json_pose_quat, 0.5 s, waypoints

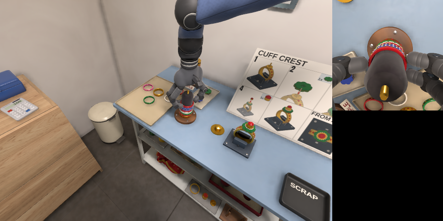R 631 71 89, 3 -5 -100, -57 82 -6, 55, tips 0 -41 166, 15 36 163, -15 38 167. Camera 134 20 532, 68 20 -71, 28 -96 0
{"arm": {"position": [0.631, 0.071, 0.089], "rotation": [0.006, -0.300, 0.954, -0.029], "gripper": 0.055, "thumb": [0.000, -0.041, 0.166], "index": [0.015, 0.036, 0.163], "middle": [-0.015, 0.038, 0.167]}}

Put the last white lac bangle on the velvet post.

{"arm": {"position": [0.631, 0.071, 0.104], "rotation": [0.004, -0.300, 0.954, -0.024], "gripper": 0.058, "thumb": [0.000, -0.040, 0.165], "index": [0.015, 0.039, 0.167]}}
